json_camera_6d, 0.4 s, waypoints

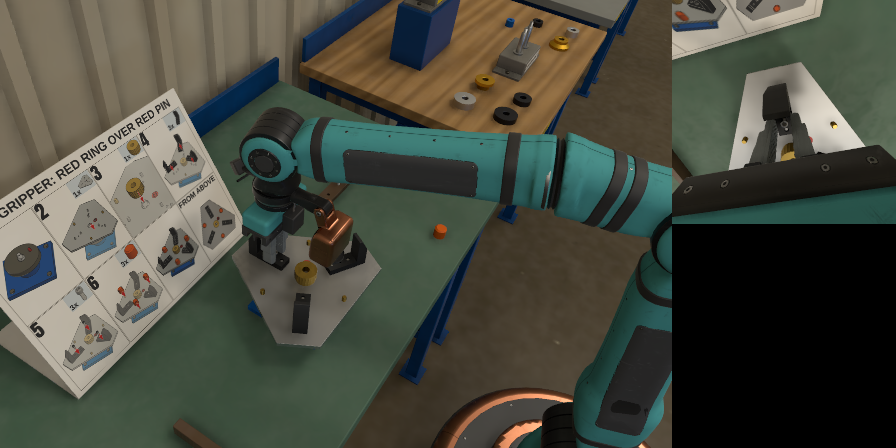R -103 44 972, -9 70 71, 51 -58 63, 19. Base. Camera 832, 8 -69 -72
{"arm": {"position": [-0.103, 0.044, 0.972], "rotation": [-0.854, -0.421, 0.305, 0.512, -0.583, 0.631], "gripper": 0.019}, "base": [0.000, 0.000, 0.000]}

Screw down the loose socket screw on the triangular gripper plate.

{"arm": {"position": [-0.104, 0.045, 0.971], "rotation": [-0.861, -0.414, 0.294, 0.500, -0.591, 0.633], "gripper": 0.000}, "base": [0.000, 0.000, 0.000]}
